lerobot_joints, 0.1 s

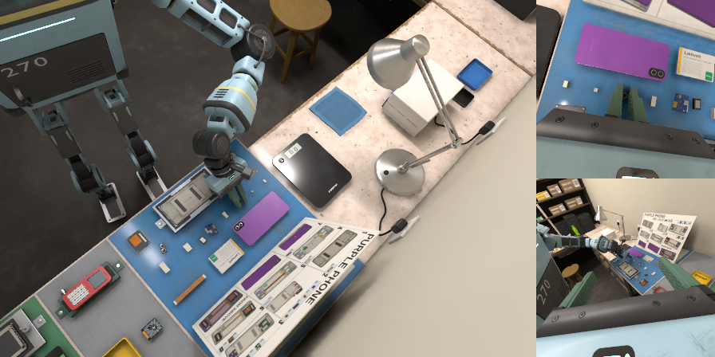R joints 37 52 15 128 -64 75 -23, 376 -241 396, 29 92 -27, 95 -31 -2, 110. L joints 58 47 -63 107 -155 76 72, 527 275 23, 55 14 -83, 24 -97 0, 12. Torso joints 478. Base. Camera 810 57 1027, -28 29 -91, 50 86 12
{"right_j1.pos": 37.3, "right_j2.pos": 51.7, "right_j3.pos": 15.0, "right_j4.pos": 127.6, "right_j5.pos": -64.0, "right_j6.pos": 74.5, "right_j7.pos": -22.9, "right_grip.pos": 100, "left_j1.pos": 58.3, "left_j2.pos": 46.9, "left_j3.pos": -63.3, "left_j4.pos": 107.4, "left_j5.pos": -155.3, "left_j6.pos": 76.2, "left_j7.pos": 71.6, "left_grip.pos": 11, "t1.pos": 477.9, "forward.pos": 0.0, "left.pos": 0.0, "turn_left.pos": 0.0}

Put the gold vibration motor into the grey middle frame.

{"right_j1.pos": 37.3, "right_j2.pos": 51.7, "right_j3.pos": 15.0, "right_j4.pos": 127.6, "right_j5.pos": -64.0, "right_j6.pos": 74.5, "right_j7.pos": -23.0, "right_grip.pos": 100, "left_j1.pos": 58.3, "left_j2.pos": 46.9, "left_j3.pos": -63.3, "left_j4.pos": 107.4, "left_j5.pos": -155.3, "left_j6.pos": 76.2, "left_j7.pos": 71.6, "left_grip.pos": 8, "t1.pos": 477.9, "forward.pos": 0.1, "left.pos": 0.1, "turn_left.pos": 0.0}
